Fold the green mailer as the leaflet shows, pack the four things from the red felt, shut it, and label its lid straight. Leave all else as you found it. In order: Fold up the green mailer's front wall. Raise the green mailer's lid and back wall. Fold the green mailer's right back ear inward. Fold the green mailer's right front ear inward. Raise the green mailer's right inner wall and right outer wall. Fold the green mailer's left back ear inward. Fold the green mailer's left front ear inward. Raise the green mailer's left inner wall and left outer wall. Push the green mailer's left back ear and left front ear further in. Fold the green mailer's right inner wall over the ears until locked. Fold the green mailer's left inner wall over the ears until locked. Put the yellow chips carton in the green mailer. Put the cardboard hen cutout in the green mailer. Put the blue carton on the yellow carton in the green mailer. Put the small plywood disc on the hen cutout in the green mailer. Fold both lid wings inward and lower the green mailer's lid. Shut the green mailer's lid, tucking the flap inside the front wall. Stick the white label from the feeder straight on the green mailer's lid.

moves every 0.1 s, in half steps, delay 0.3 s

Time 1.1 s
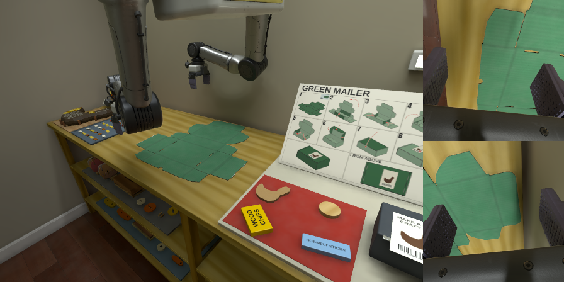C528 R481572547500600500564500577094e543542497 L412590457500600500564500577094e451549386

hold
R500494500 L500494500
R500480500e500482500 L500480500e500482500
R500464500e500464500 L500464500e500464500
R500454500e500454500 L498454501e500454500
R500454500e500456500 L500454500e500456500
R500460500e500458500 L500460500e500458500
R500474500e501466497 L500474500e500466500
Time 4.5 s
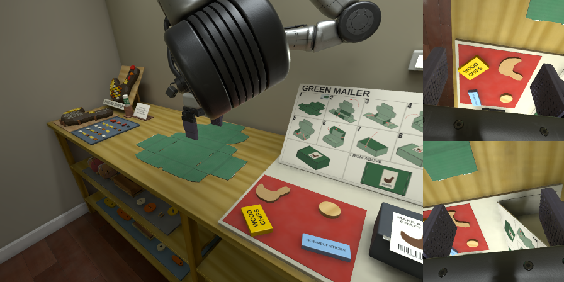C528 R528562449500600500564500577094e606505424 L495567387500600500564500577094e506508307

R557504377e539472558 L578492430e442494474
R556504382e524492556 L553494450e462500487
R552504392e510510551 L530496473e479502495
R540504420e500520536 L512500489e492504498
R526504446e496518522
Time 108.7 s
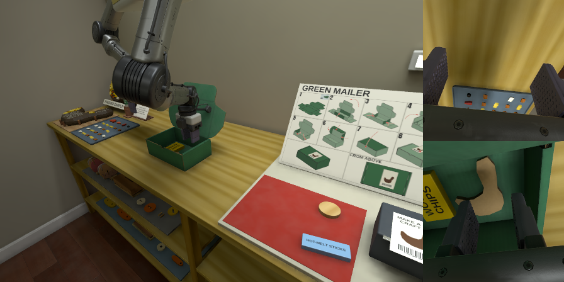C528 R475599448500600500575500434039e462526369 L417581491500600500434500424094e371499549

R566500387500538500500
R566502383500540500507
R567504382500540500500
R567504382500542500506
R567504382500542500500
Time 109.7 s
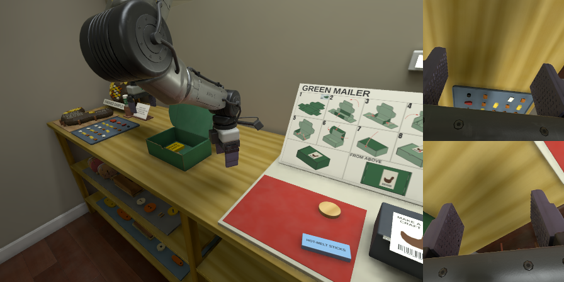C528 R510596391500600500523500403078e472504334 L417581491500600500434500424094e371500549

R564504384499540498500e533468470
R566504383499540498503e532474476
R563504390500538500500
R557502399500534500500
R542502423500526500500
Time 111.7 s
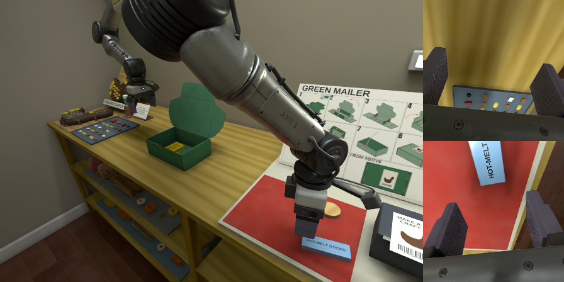C528 R550605335500600500461500408058e497500328 L417581491500600500434500424094e371500549

R508540494
R503534498
R500524500
R498514501
R499506498
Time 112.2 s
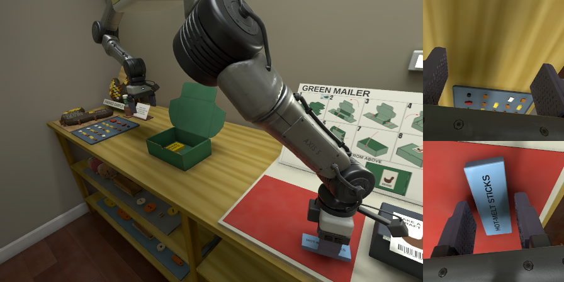C528 R558617332499600500462500408046e505510336 L417581491500600500434500424094e371500549

hold
hold
hold
R500500500500500500497
hold
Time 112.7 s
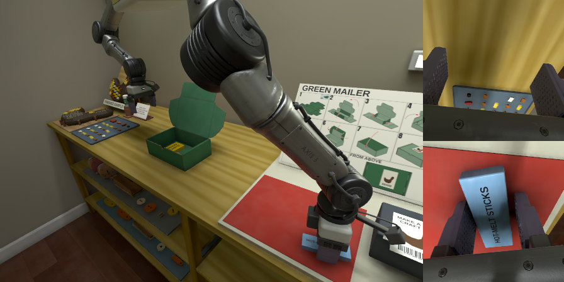C528 R558619332500600500462500408046e505511338 L417581491500600500434500424094e371500549

hold
R500500500500500500496
hold
R500500500500500500497
hold
R500500500500500500497
hold
R500500500500500500497
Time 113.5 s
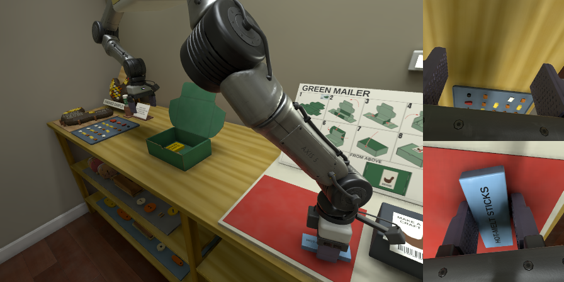C528 R558619332500600500462500408039e505511338 L417581491500600500434500424094e371500549

hold
hold
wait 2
R500488500
R499474503
R492454510
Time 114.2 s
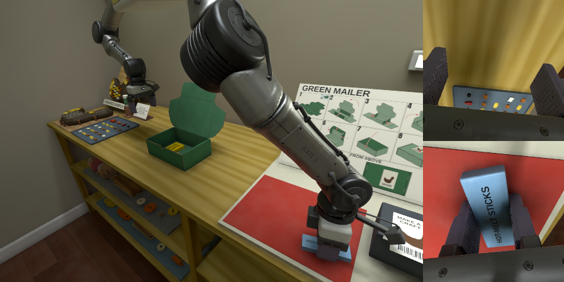C528 R558619332500600500462500408034e505511338 L417581491500600500434500424094e371500549

R482438527
R464436551500496500500
R449442574502488499500
R436460594502476499500
R427476605500466500500
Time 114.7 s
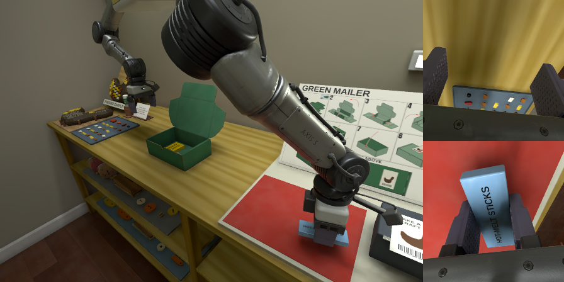C528 R555609335500600500462500408034e501504331 L418581491500600500434500424094e371500549

R424488612501460502500
R421492614501456502500
R422494613500454500500
R421496614500452500500
R421496614501452502500
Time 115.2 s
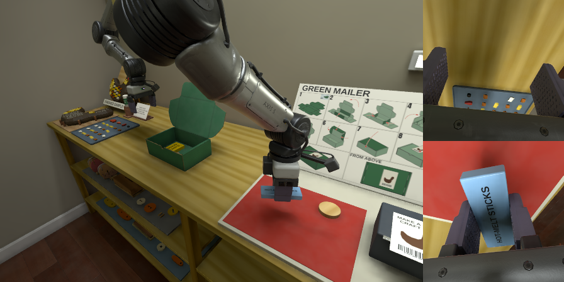C528 R535600364500600500492500400034e487499327 L417581491500600500434500424094e371500549

R422494613501454502500
R422494613500454500500
R422494613500454500500
R422494613501454502500
R422494613501454502500
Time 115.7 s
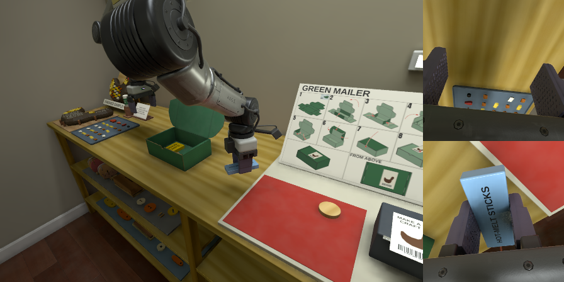C528 R516599390500600500531500405034e481505333 L418581491500600500434500424094e371500549

R421494612500456500500
R420496610500460500500
R417496605501470502500
R414498602501480502500e462534572
R412498594e454526575
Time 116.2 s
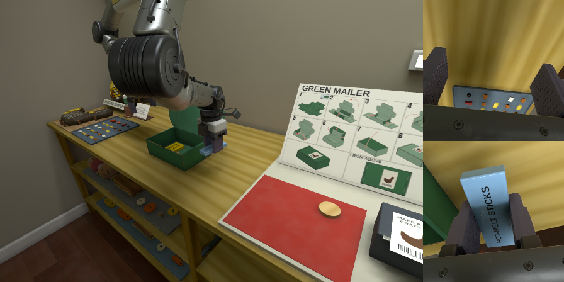C528 R492597423500600499569499428034e473519350 L417581491500600500434500424094e371500549

R410500592
R409500591500500500500
R411500590
R415504585
R424512573
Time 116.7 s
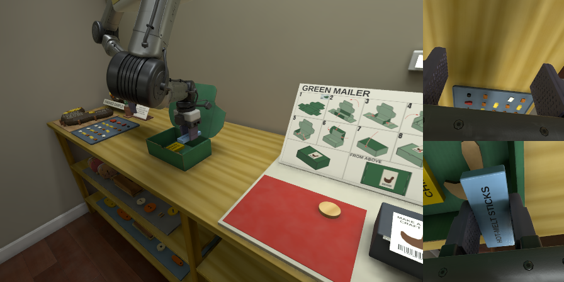C528 R471597445500600500575500434034e462525366 L417581491500600500434500424094e371499549

R443528555
R461546536
R481560518
R493568504
R500562500
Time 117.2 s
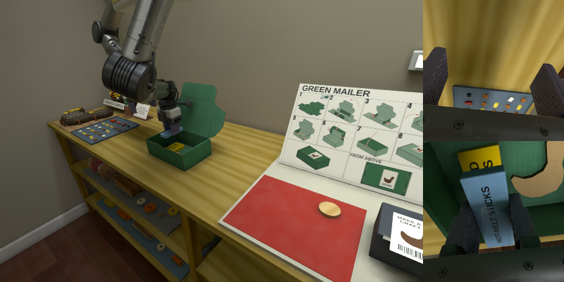C528 R451603464500600499575499434034e450527388 L417581491500600500434500424094e371499549

R502550499501500502514
R500532500e517510510
R499518498500500500500
R499508498
hold
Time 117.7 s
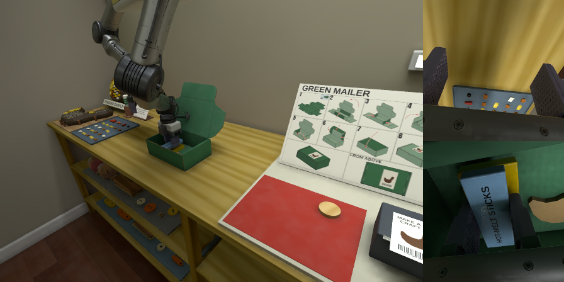C528 R450617465500600500575500434036e454530395 L417581491500600500434500424094e371499549

hold
hold
hold
R500484500
R500464500
R501438497
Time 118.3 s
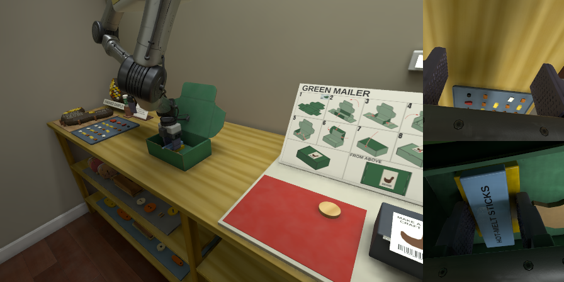C528 R450618465500600500576500434048e455530395 L417581491500600500434500424094e371499549

R507418493
R523416477
R540430456500500500506
R562454434500502500500e522492422
R579474417499504498511e536492415
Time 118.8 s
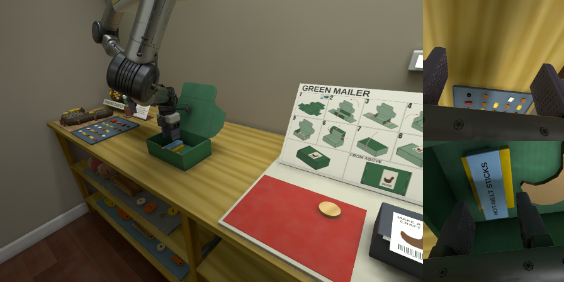C528 R451604464500600500575500434048e451528389 L417581491500600500434500424094e371499549

R593490405499506498500e549490411
R597498400500508500512
R600504398500508500500
R598504399500508500505
R598504399499508498500
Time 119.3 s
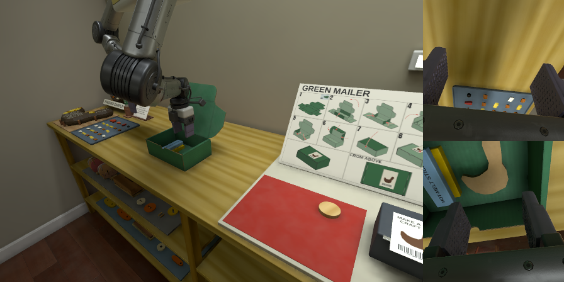C528 R470595445500600500573500432063e458525370 L417581491500600500434500424094e371499549

R597504400499508498504
R598504399500508500500
R598504399500508500505
R600504398500508500500e576454434
R597504400500508500505e576452441
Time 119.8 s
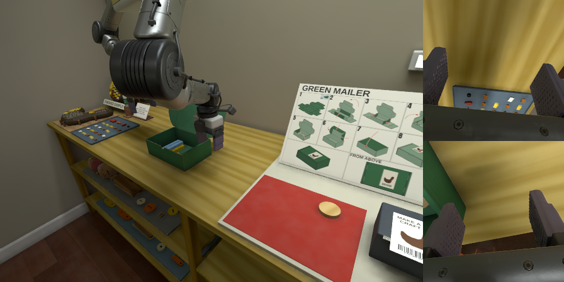C528 R499596416500600500568500426073e477516345 L417581491500600500434500424094e371499549

R598504399499508498500
R598504399499508498504
R597504400500508500500
R597502400500508500505
R597502400500508500500
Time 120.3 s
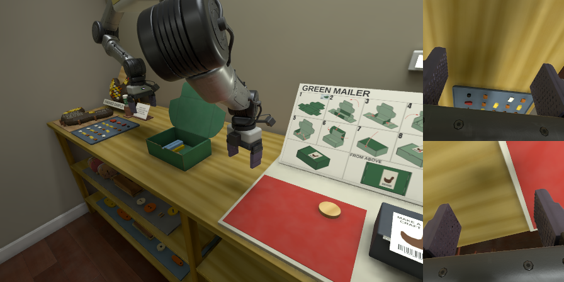C528 R525597390500600500562500421087e496503330 L417581491500600500434500424094e371499549

R597502400500508500500
R595504404500506500500
R586502413500506500500
R566502433499506498500
R543500456
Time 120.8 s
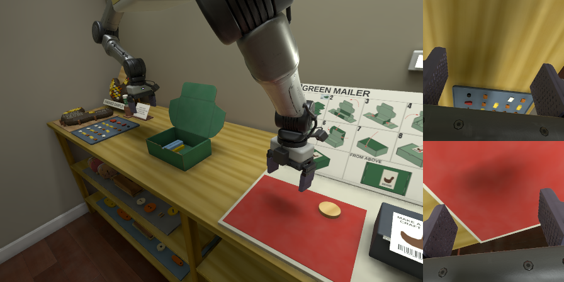C528 R549598367500600500557501418092e510493325 L417581491500600500434500424094e371499549

R520502479
hold
hold
hold
hold
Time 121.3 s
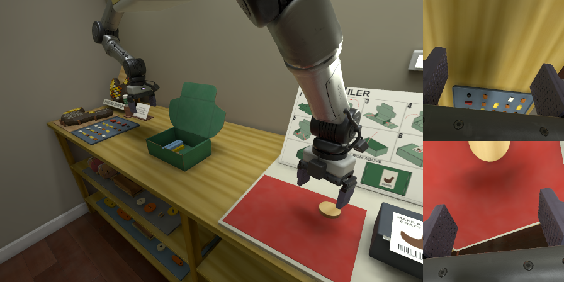C528 R562598354500600500554500416092e519489324 L418581491500600500434500424094e371500549

hold
R505508504500500500475
R514516507
R529532514
R540542519
R542550522
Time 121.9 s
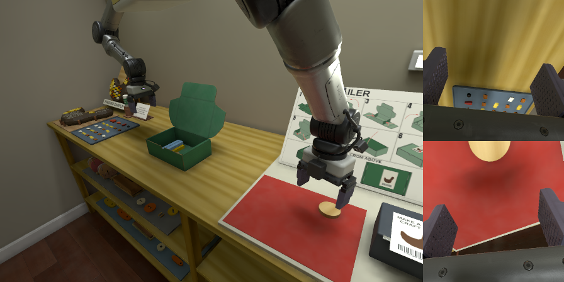C528 R563599354500600500554500416092e519491326 L417581491500600500434500424094e371500549

R537552519
R525550512
R513544505500500500494
R506534501
R500528500
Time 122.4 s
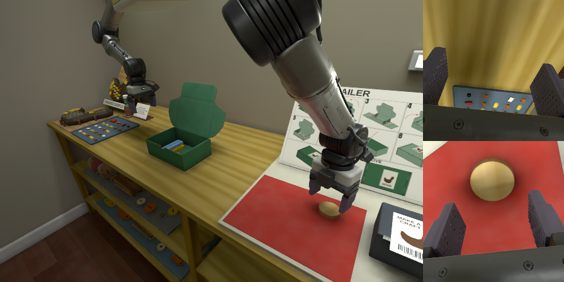C528 R571610359500600500554500416067e522503335 L417581491500600500434500424094e371500549

R500520500
R500512500
hold
hold
hold
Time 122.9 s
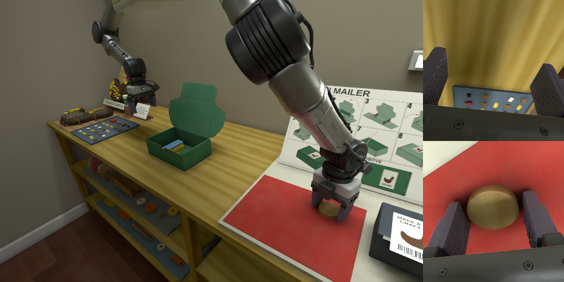C528 R573619360500600500554500416061e523511342 L417581491500600500434500424094e371500549

R500500500500500500497
R500500500498500501496
hold
R500500500500500500500
hold
R500500500500500500497
hold
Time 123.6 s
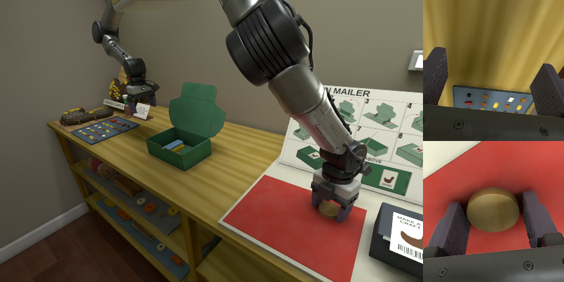C528 R573619360500600500554500416060e523511343 L417581491500600500434500424094e371500549

R500500500500500500497
hold
hold
hold
hold
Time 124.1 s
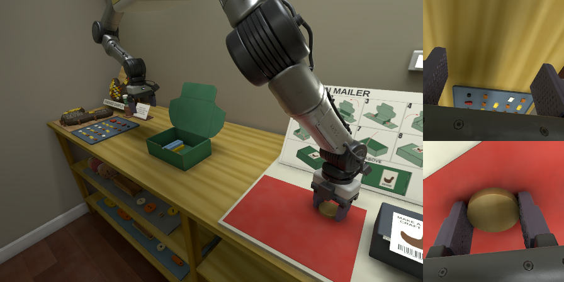C528 R573619360500600500554500416052e523511343 L417581491500600500434500424094e371500549

R500488500
R498472501
R488450508
R471436522
R443436541500498500500
R420444560501496502500
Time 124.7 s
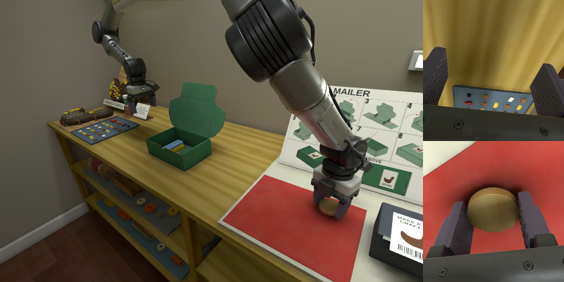C528 R572614360500600500554500416052e522506338 L418581491500600500434500424094e371500549

R401462575501494502500
R391478581500490500500
R384490586500488500500
R383492587501488502500
R383494587501488502500
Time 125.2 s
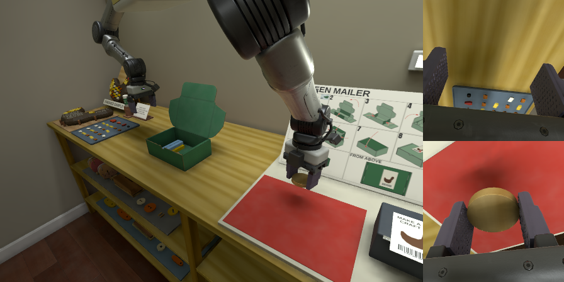C528 R551601376500600499558499419052e514499329 L418581491500600500434500424094e371500549

R384494586502488499500
R383494587502488499500
R384494586500488500500
R384494586500488500500
R385494588501490502500
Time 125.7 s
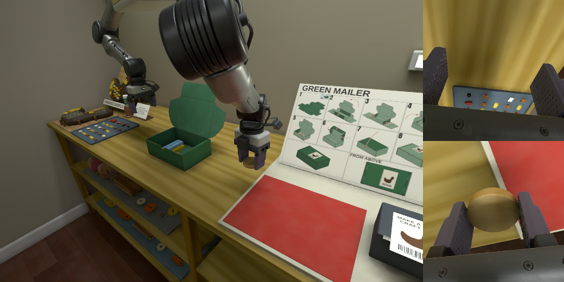C528 R519599398500600500567500425052e496508334 L417581491500600500434500424094e371500549

R387494586501490502500
R388494588500490500500
R394496589500492500500
R400498592
R412504591501498502500
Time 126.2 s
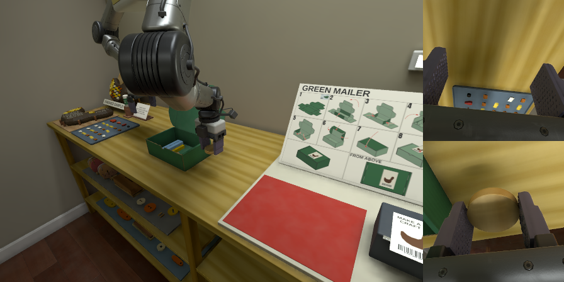C528 R489597420500600500574500432052e475517347 L418581491500600500434500424094e371500549

R421512583
R443530563
R462546540
R482564520
R492572506500500500500
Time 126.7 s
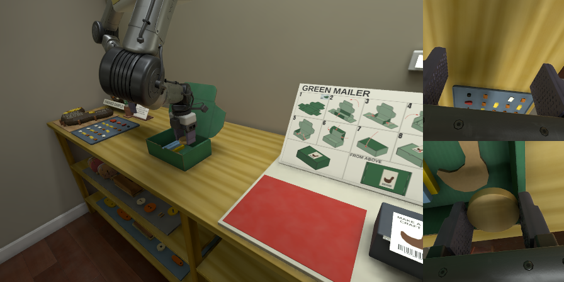C528 R466600441499600500575501434052e459524366 L417581491500600500434500424094e371500549

R498570501
R500558500500500500514
R500538500
R501522497
R501510497
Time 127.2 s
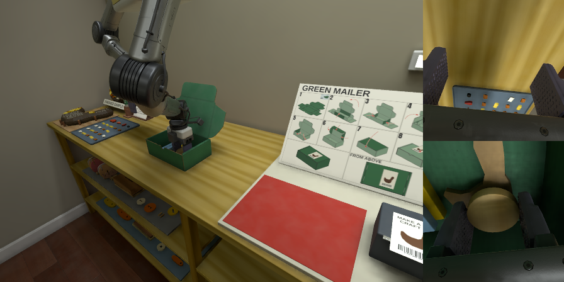C528 R464616444500600500575500434052e460527373 L417581491500600500434500424094e371500549

hold
hold
hold
R500500500
hold
